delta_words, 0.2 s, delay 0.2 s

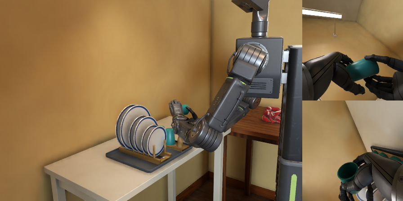R 163 401 1453, -65 -76 10, -57 56 61, 49, tips 13 7 105, 18 70 105, 4 69 105, -10 65 102, -23 66 92. L 126 393 1421, -4 37 93, 8 93 -37, 70, tips 13 2 104, 17 -80 105, 3 -80 105, -11 -81 102, -24 -81 89. Base. Camera 1386, -1 23 97, 100 3 0

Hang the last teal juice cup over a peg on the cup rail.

R down 1 away 1 close 15t500513498i500492499m500495499r500498500l500500500 L right 1 up 2 away 3 tipleft 1 close 4t500496500i500504500m500504500r500505500l501502501 B500500500
